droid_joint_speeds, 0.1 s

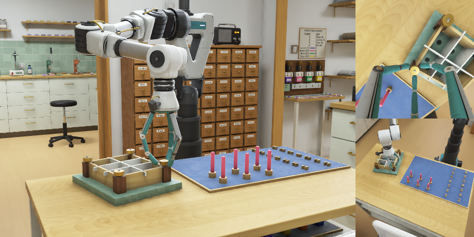R joints 63 69 -74 94 79 -81 -160, 539 -502 843, 0 0 -100, -100 -7 0, 35, tips 0 -24 200, 21 12 199, -21 12 199. Torso joints 384. Base. Camera 1464 -1134 1145, -80 58 -16, 59 81 0

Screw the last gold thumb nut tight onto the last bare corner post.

[0.00, 0.00, 0.00, 0.00, 0.00, 0.00, 0.00, 0.84, 0.000, 0.003, -0.010, -0.019, -0.007, -0.010, 0.018, -0.007, -0.010, 0.000, 0.000, 0.000, 0.00]
